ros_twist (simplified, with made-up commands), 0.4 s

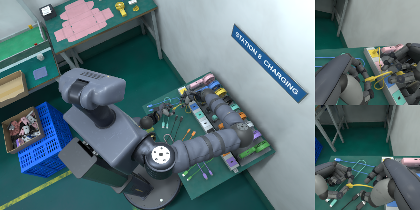R 435 -18 126, -57 21 -80, 58 79 -21, 8, tips 15 30 124, 15 63 125, 6 44 74, -10 40 66, -21 39 59. L 395 3 93, 63 -60 -49, -59 -78 20, 0, tips 17 -36 106, 19 -54 108, 7 -45 62, -10 -43 56, -22 -42 51. Base. Camera 19 -386 1224, 26 39 -88, 65 -75 -14

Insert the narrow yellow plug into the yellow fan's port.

right_twist: {linear: {x: -0.032, y: 0.020, z: 0.004}, angular: {x: -0.01, y: -0.02, z: -0.17}}
right_gripper: {position: 0.008}
right_thumb: {thumb_x: 0.000, thumb_y: 0.000, thumb_z: 0.000}
right_index: {index_x: 0.000, index_y: 0.000, index_z: 0.000}
right_middle: {middle_x: 0.000, middle_y: 0.000, middle_z: 0.000}
right_ring: {ring_x: 0.000, ring_y: 0.000, ring_z: 0.000}
right_little: {little_x: 0.000, little_y: 0.000, little_z: 0.000}
left_twist: {linear: {x: 0.001, y: 0.000, z: -0.001}, angular: {x: 0.00, y: 0.00, z: 0.00}}
left_gripper: {position: 0.000}
left_thumb: {thumb_x: 0.000, thumb_y: 0.000, thumb_z: 0.000}
left_index: {index_x: 0.000, index_y: 0.000, index_z: 0.000}
left_middle: {middle_x: 0.000, middle_y: 0.000, middle_z: 0.000}
left_ring: {ring_x: 0.000, ring_y: 0.000, ring_z: 0.000}
left_little: {little_x: 0.000, little_y: 0.000, little_z: 0.000}
cmd_vel: {linear: {x: 0.000, y: 0.000}, angular: {z: 0.000}}
